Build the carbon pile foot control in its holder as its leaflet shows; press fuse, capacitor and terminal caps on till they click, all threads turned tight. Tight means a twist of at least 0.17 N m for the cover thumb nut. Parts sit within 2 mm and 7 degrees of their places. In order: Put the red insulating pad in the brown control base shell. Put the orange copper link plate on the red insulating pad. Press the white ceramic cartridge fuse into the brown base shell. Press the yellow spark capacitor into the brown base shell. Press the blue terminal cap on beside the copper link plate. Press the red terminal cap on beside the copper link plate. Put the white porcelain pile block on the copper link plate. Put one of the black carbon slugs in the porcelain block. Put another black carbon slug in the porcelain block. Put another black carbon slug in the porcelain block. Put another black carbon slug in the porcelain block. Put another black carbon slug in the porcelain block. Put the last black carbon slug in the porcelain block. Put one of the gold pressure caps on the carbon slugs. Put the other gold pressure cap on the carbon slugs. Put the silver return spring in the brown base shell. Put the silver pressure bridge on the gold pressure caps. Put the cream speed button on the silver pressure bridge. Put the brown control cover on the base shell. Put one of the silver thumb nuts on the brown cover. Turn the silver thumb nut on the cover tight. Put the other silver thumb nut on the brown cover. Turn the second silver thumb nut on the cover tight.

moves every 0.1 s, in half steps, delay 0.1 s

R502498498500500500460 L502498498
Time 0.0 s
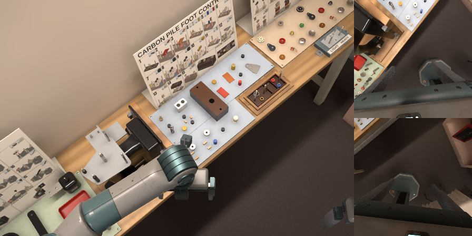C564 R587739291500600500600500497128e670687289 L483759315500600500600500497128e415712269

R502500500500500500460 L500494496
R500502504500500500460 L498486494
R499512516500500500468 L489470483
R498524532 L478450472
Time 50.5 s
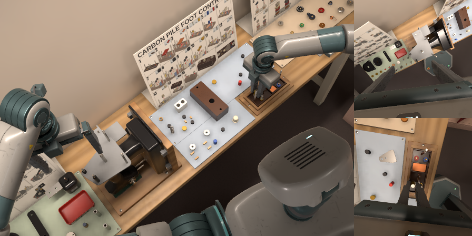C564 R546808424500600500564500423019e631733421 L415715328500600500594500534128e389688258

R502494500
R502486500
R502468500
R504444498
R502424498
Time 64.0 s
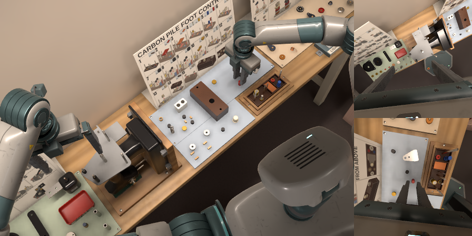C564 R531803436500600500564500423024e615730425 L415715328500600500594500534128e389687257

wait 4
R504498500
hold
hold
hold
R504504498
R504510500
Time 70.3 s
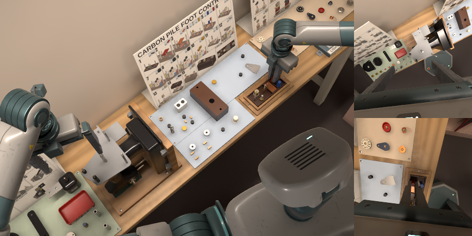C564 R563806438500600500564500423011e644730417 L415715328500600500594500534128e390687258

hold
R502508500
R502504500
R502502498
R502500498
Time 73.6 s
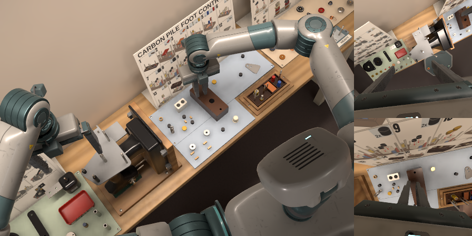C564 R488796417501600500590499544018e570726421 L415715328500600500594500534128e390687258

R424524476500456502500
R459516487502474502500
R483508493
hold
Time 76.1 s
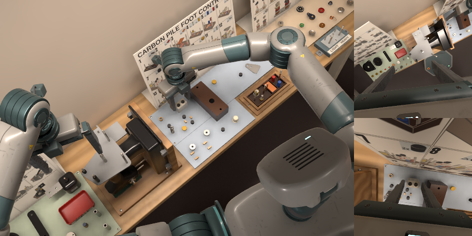C564 R475804413500600500576500565057e560730417 L415715328500600500594500534128e390687258

R504524498
hold
R502506500
hold
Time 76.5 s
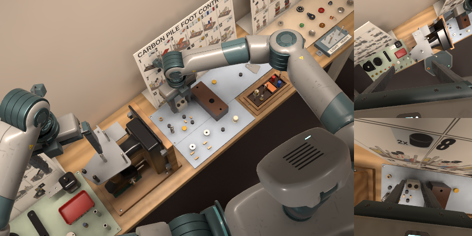C564 R475808413500600500576500565057e560733417 L415715328500600500594500534128e390687258

hold
hold
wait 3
R502498498500500500460
R502498498500500500460
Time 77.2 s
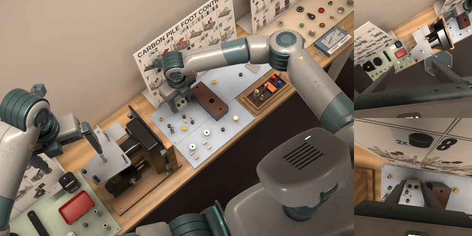C564 R475808413500600500576500565050e560733417 L415715328500600500594500534128e390687258

R502498498500500500460
R502498498500500500490
R502492498500500500490
R504484500500500500490
R506464500500502502500
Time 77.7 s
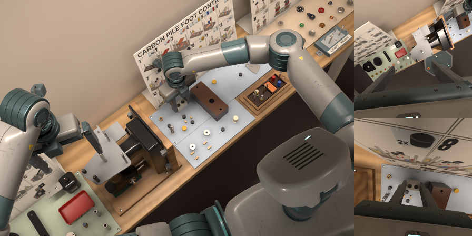C564 R475808413500600500576500565044e560733417 L415715328500600500594500534128e390687258

R512438501500506502500
R531416506500518500500
R559406512500534500500
R594418517500550500500
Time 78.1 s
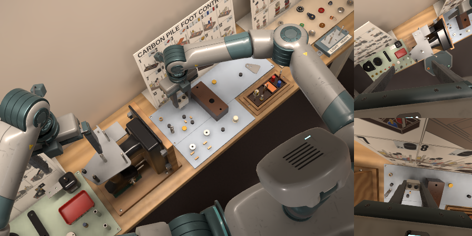C564 R479797414500600500581500558044e564726419 L415715328500600500594500534128e390687258

R622438525498564500500
R642462528498574498500
R653482531498578498500
R657492530498580498500
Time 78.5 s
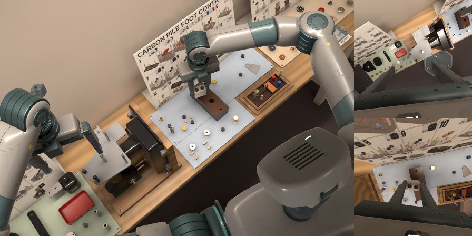C564 R496789418499600500596501529044e579722423 L415715328500600500594500534128e390687258

R657498530498580498500
R659498530498580498500
R659500530500580498500
R659500530500580500500
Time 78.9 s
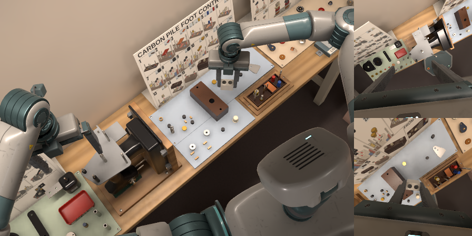C564 R521789423500600500599500485044e604722426 L415715328500600500594500534128e390688258

R657500530500578500500
R651500531498576500500e642500471
R642500528498574498500e630498464
R618508523498564498500e608500466
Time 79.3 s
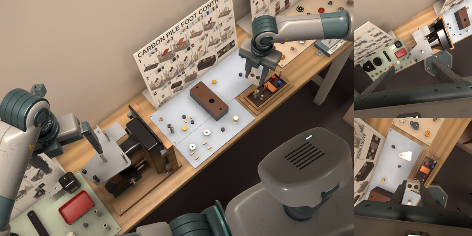C564 R546789428499600500583501444044e629723423 L415715328500600500594500534128e390688258

R585524516500548498500
R553544510500530498500
R526560504
R512560501
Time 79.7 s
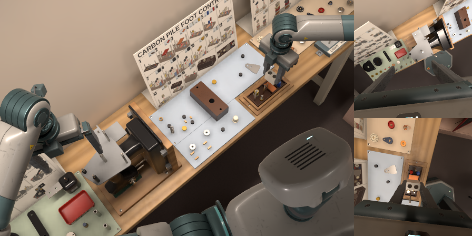C564 R559794431500600499566500424044e643724418 L415715328500600500594500534128e390688258

R506548498
R502528498
R502512498
hold
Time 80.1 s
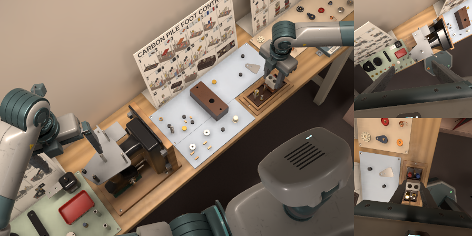C564 R560801431500600499564499424044e644728417 L415715328500600500594500534128e390688258

hold
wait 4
R502502498
R502504498
R502512498
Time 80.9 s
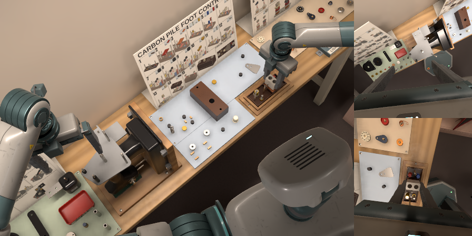C564 R560802431500600500565499424044e644728417 L415715328500600500594500534128e390688258

R502516500500502502500
R502516500
R502514500
hold
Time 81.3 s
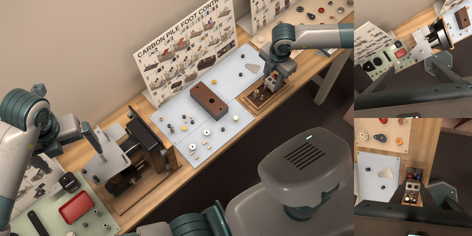C564 R560804431500600500564500423044e644730417 L415715328500600500594500534128e390688258

hold
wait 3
R502500498
R502502498
R502504498
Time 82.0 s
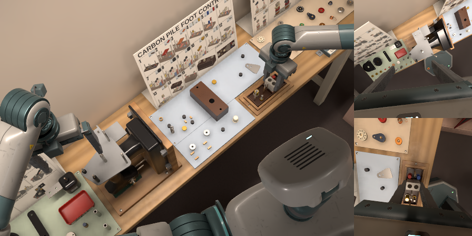C564 R560805431500600500564500423044e644731417 L415715328500600500594500534128e390688258

R502506498
hold
hold
hold
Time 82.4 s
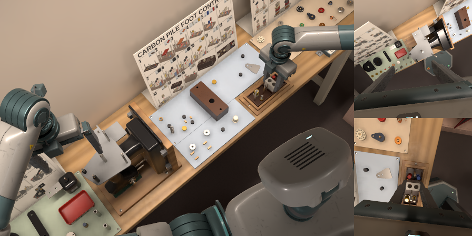C564 R560806431500600500564500423044e644731417 L415715328500600500594500534128e390688258

hold
hold
R500500500500500500510
R500500500500500500507
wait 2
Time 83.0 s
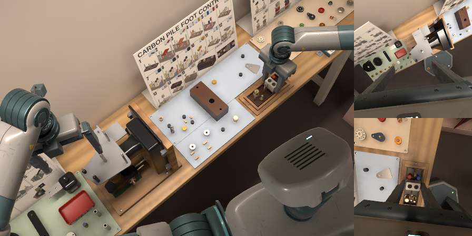C564 R560806431500600500564500423051e644731417 L415715328500600500594500534128e390688258

R502494498
R502488498
R502470498
R502448500
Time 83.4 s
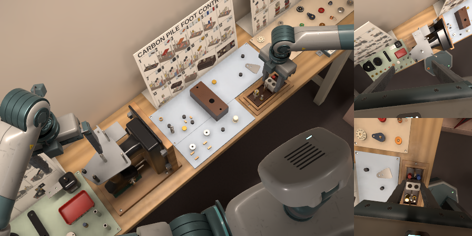C564 R560805431500600500564500423051e644730417 L415715328500600500594500534128e390688258

R494436502
R483438509
R461454521e459476517
R438476535e434486525
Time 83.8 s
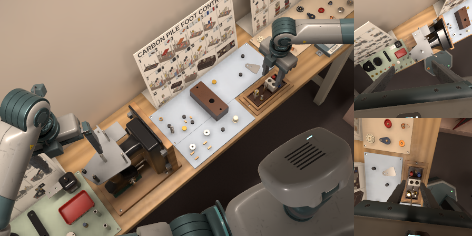C564 R558795433500600500564500423051e642726418 L415715328500600500594500534128e390688258

R417502546e408494531
R402528555e394512530
R402546555
R412558551
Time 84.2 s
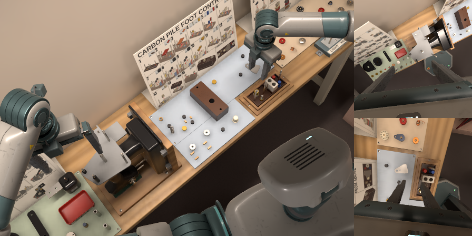C564 R543798441500600499564499423051e626726423 L415715328500600500594500534128e390687258

R433556539
R456542525
R475524514
hold
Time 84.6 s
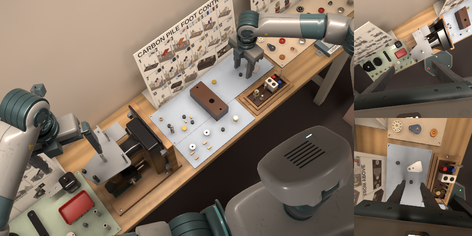C564 R534806446500600499564499423051e616731425 L415715328500600500594500534128e389687257

R498504502
hold
hold
hold
hold
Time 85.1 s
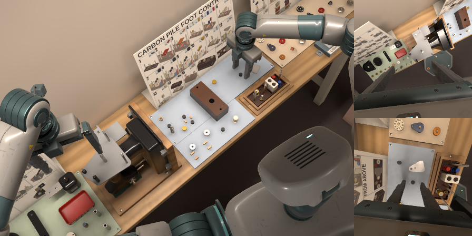C564 R533806447500600500564500423051e615731425 L415715328500600500594500534128e389687257

hold
R502502500500500500473
R502506500
R502516500
R502522498
R502522498
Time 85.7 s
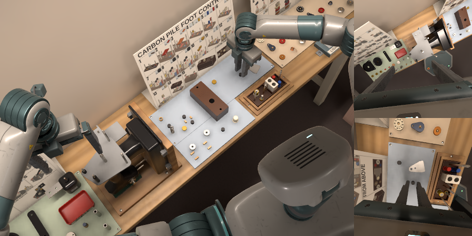C564 R533808447500600500564500423024e615732425 L415715328500600500594500534128e389687257

R502518498
hold
hold
R502500500
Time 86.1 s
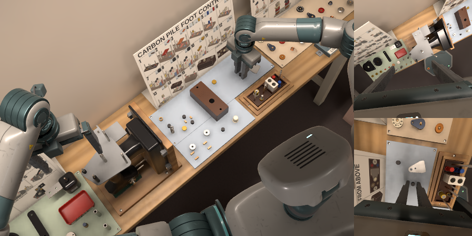C564 R533811447500600499564500423024e615734424 L415715328500600500594500534128e389687257

hold
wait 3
R502498498502500500475
hold
hold
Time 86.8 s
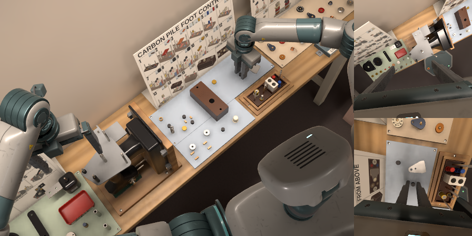C564 R533811447500600500564500423012e615734424 L415715328500600500594500534128e389687257

hold
R504496500
R506490498
R516476493
R531456484
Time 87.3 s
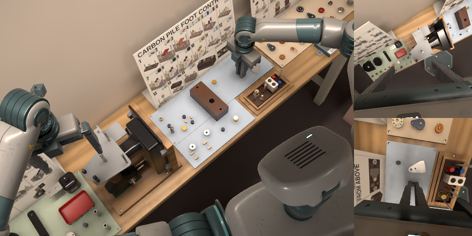C564 R533810447500600500564500423012e616733424 L415715328500600500594500534128e389687257

R550438472
R571426461
R587428453
R594442447
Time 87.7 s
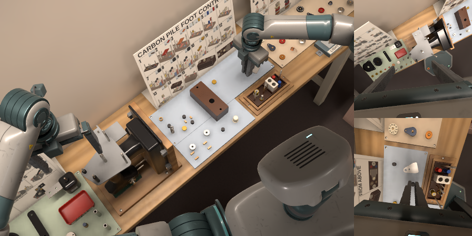C564 R542801442500600501564501423012e627728423 L415715328500600500594500534128e389687257

R591464451
R579488456
R558504468
R537512479
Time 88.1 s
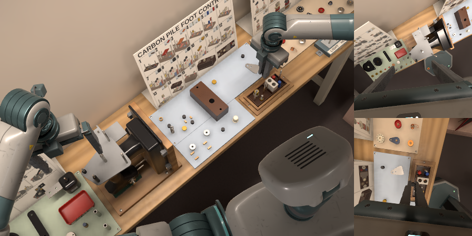C564 R555795435500600501564501423012e640726419 L415715328500600500594500534128e389687257

R519512489
hold
hold
hold
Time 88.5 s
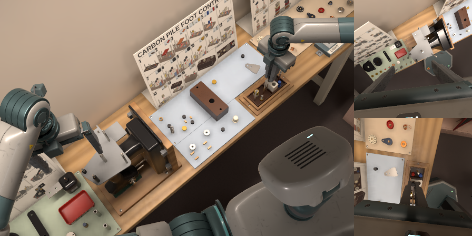C564 R558797433500600500564500423012e642727418 L415715328500600500594500534128e389687257

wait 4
R502502498
R502504498
R502512498
R502516498
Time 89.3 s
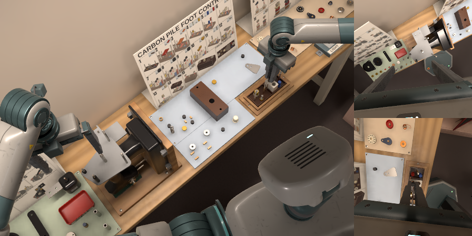C564 R558798433500600500564500423012e642727418 L415715328500600500594500534128e389687257

R502518500
R502514500
hold
hold
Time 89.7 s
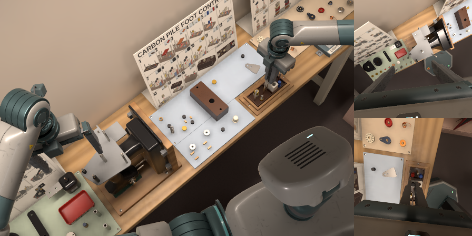C564 R558800433500600500564500423012e642728418 L415715328500600500594500534128e389687257

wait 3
R502500498
R502502498
hold
hold
